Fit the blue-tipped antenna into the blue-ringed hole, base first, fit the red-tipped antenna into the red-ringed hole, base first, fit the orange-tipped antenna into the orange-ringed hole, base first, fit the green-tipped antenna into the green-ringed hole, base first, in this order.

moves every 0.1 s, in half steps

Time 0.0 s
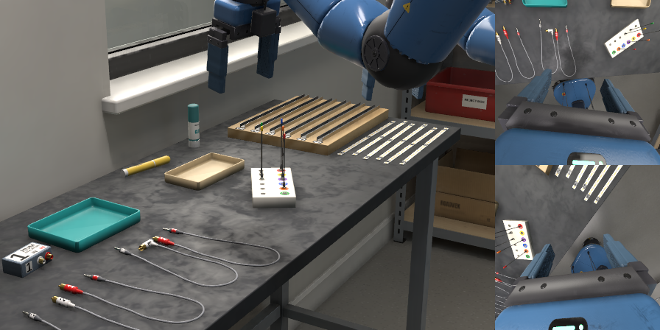C520 R570600638494599512597503524094e611561563 L498573561491598516571495570094e547546492

R500500500500500500460
R491500500500508504460
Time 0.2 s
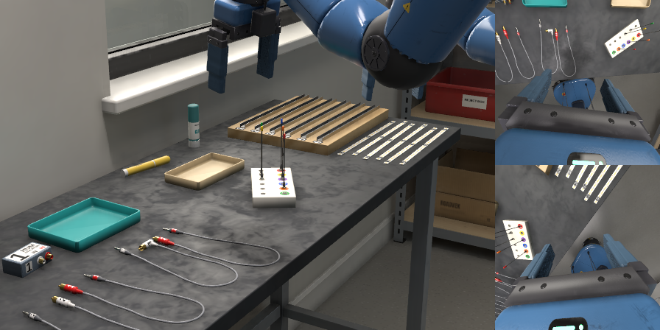C520 R570600638493599512597504523094e611561563 L498573561491598516571495570094e546546492

R478498499498520512460
R460498498493536521500
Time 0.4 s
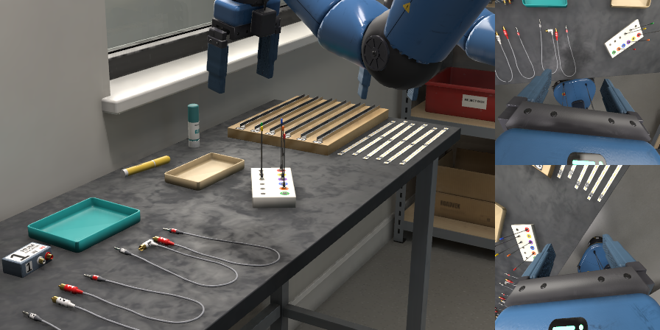C520 R567600638489599511599510513083e611561563 L498573561491598516571495570094e546546492

R441498499489554531460
R429498499484564537460
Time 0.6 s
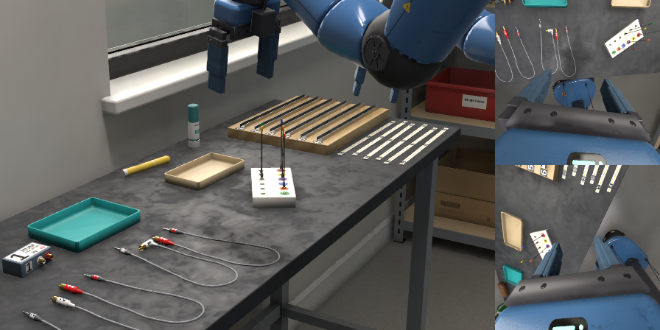C520 R559600638479597510597522490055e610561564 L498573561491598516571495570094e546546492

R423498498477568540460
R421496497474568542466
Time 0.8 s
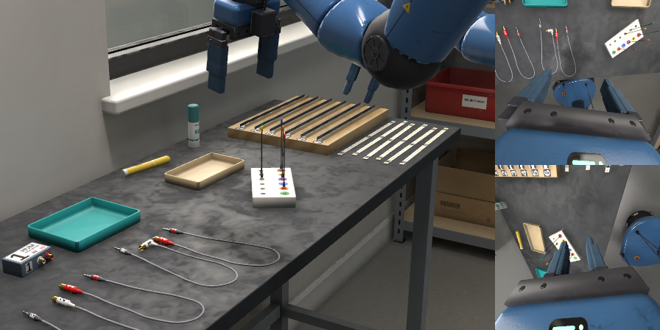C520 R551599638466594508586534463026e610561565 L498573561491598516571495570094e546546492

R421496497469568542500
R421496497463566541500
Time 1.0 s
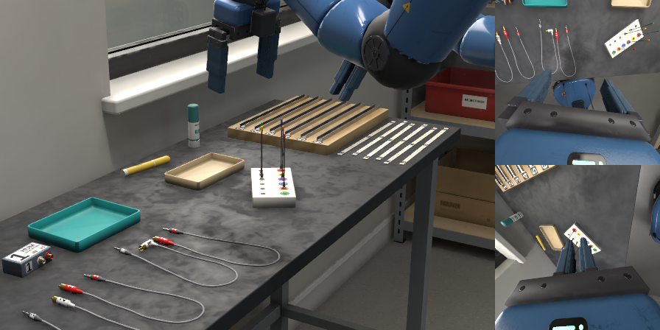C520 R542599637454588507567540438013e609561565 L498573561491598516571495570094e546546492

R421496497458562541500
R423496498453560538500
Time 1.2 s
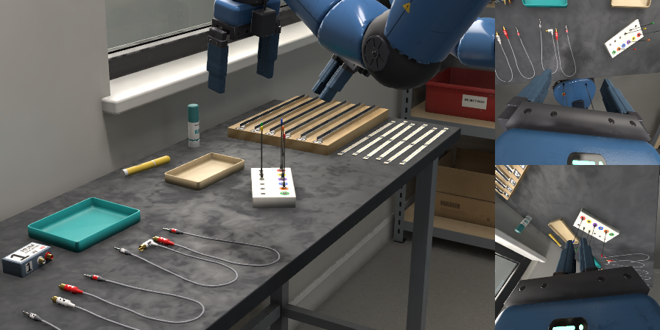C520 R533599637442582505544536418013e609560566 L498573561491598516571495570094e546546492

R423494498449558538500
R429494496451550537500
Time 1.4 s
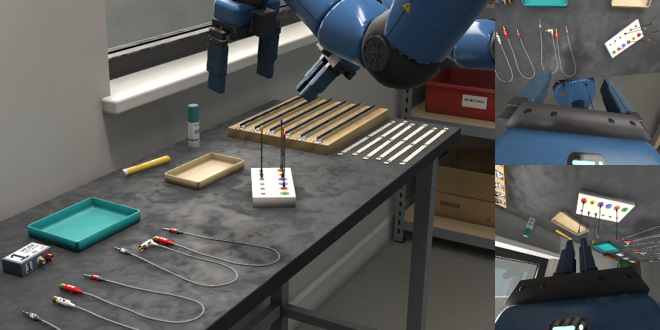C520 R525598637432574503521523405013e607560567 L498573561491598516571495570094e546546492

R439498498455542530500
R455498498464530523500
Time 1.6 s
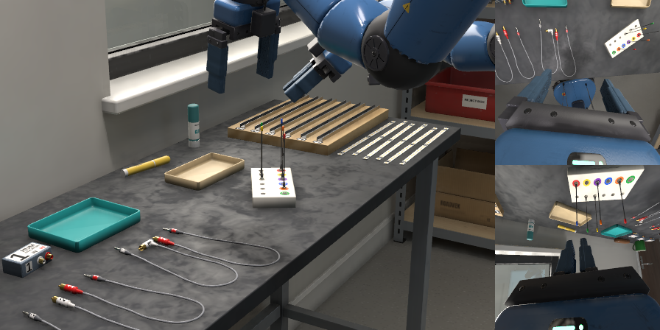C520 R518598637426567502505508400013e606560568 L498573561491598516571495570094e546546492

R470498499477518517500
R485500498488510509500
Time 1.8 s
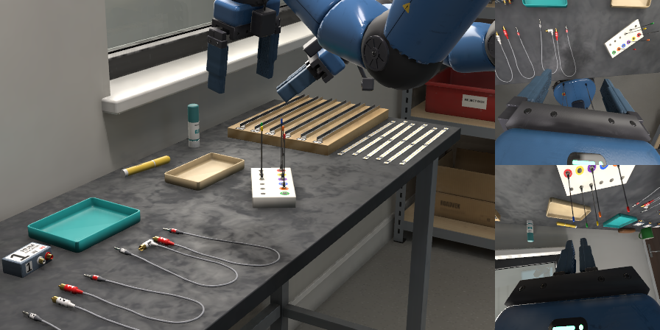C520 R516598636422563501499501400013e606559569 L498573561491598516571495570094e546546492

R496504500
R501506498
